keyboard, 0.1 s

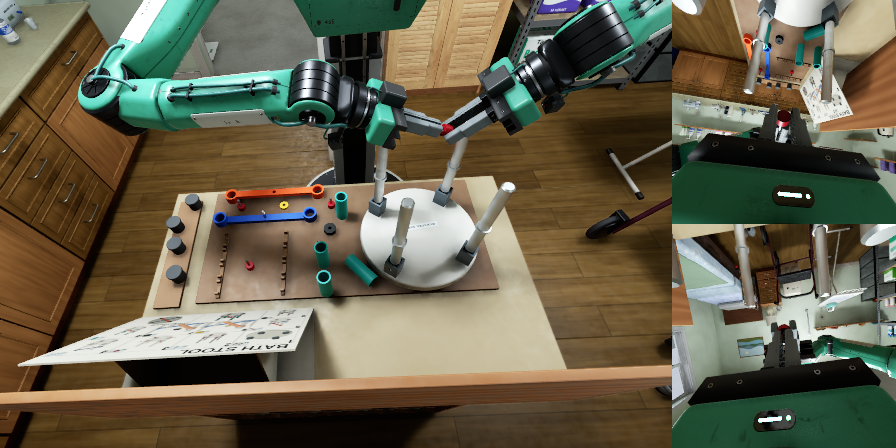R 143 384 437, 92 39 5, -7 4 100, 4. L 177 395 439, -74 67 -3, 5 0 -100, 19. Base. Camera 766, -5 84 54, 100 5 0

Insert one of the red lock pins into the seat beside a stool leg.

R> z28 L> x19
